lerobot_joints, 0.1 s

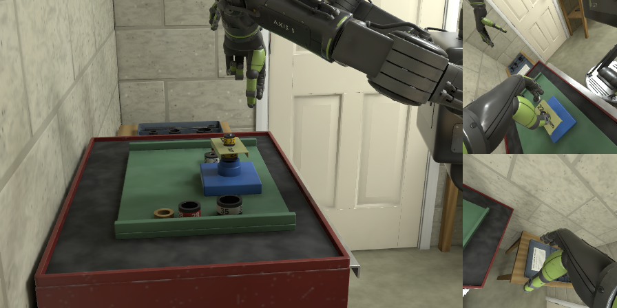R joints 116 34 -78 79 -100 94 -136, 562 -175 273, 0 0 -100, 100 0 0, 96, tips 15 -12 123, 21 106 124, 4 106 125, -13 107 122, -28 104 102. L joints 119 56 -97 80 136 -90 -57, 459 263 191, 0 0 -100, -3 100 0, 45, tips 15 -17 124, 23 -77 125, 7 -77 125, -10 -41 64, -22 -40 58. Torso joints 398. Base. Camera 324 1300 431, 16 -93 -32, -99 -17 0
{"right_j1.pos": 115.9, "right_j2.pos": 33.7, "right_j3.pos": -78.0, "right_j4.pos": 78.7, "right_j5.pos": -100.2, "right_j6.pos": 93.8, "right_j7.pos": -136.3, "right_grip.pos": 100, "right_thumb_x.pos": 14.9, "right_thumb_y.pos": -12.0, "right_thumb_z.pos": 123.1, "right_index_x.pos": 21.1, "right_index_y.pos": 105.6, "right_index_z.pos": 124.2, "right_middle_x.pos": 3.9, "right_middle_y.pos": 106.3, "right_middle_z.pos": 125.3, "right_ring_x.pos": -12.6, "right_ring_y.pos": 106.7, "right_ring_z.pos": 121.6, "right_little_x.pos": -28.2, "right_little_y.pos": 104.4, "right_little_z.pos": 102.2, "left_j1.pos": 118.8, "left_j2.pos": 55.7, "left_j3.pos": -97.3, "left_j4.pos": 80.3, "left_j5.pos": 135.7, "left_j6.pos": -89.6, "left_j7.pos": -57.1, "left_grip.pos": 47, "left_thumb_x.pos": 15.1, "left_thumb_y.pos": -16.8, "left_thumb_z.pos": 124.3, "left_index_x.pos": 23.4, "left_index_y.pos": -76.6, "left_index_z.pos": 124.9, "left_middle_x.pos": 6.6, "left_middle_y.pos": -76.7, "left_middle_z.pos": 125.0, "left_ring_x.pos": -9.9, "left_ring_y.pos": -41.0, "left_ring_z.pos": 63.5, "left_little_x.pos": -21.7, "left_little_y.pos": -39.6, "left_little_z.pos": 58.0, "t1.pos": 398.2, "forward.pos": 0.0, "left.pos": 0.0, "turn_left.pos": 0.0}

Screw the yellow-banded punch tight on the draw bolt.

{"right_j1.pos": 115.8, "right_j2.pos": 33.6, "right_j3.pos": -78.1, "right_j4.pos": 78.5, "right_j5.pos": -100.3, "right_j6.pos": 93.6, "right_j7.pos": -136.4, "right_grip.pos": 100, "right_thumb_x.pos": 14.9, "right_thumb_y.pos": -12.0, "right_thumb_z.pos": 123.1, "right_index_x.pos": 21.1, "right_index_y.pos": 105.6, "right_index_z.pos": 124.3, "right_middle_x.pos": 3.9, "right_middle_y.pos": 106.3, "right_middle_z.pos": 125.3, "right_ring_x.pos": -12.6, "right_ring_y.pos": 106.7, "right_ring_z.pos": 121.6, "right_little_x.pos": -28.2, "right_little_y.pos": 104.3, "right_little_z.pos": 102.2, "left_j1.pos": 119.7, "left_j2.pos": 56.7, "left_j3.pos": -97.2, "left_j4.pos": 81.8, "left_j5.pos": 135.6, "left_j6.pos": -88.8, "left_j7.pos": -53.9, "left_grip.pos": 47, "left_thumb_x.pos": 15.3, "left_thumb_y.pos": -16.8, "left_thumb_z.pos": 124.3, "left_index_x.pos": 23.4, "left_index_y.pos": -76.4, "left_index_z.pos": 124.9, "left_middle_x.pos": 6.6, "left_middle_y.pos": -76.6, "left_middle_z.pos": 125.0, "left_ring_x.pos": -9.9, "left_ring_y.pos": -41.0, "left_ring_z.pos": 65.5, "left_little_x.pos": -21.5, "left_little_y.pos": -39.6, "left_little_z.pos": 58.1, "t1.pos": 398.7, "forward.pos": 0.0, "left.pos": 0.0, "turn_left.pos": 0.0}
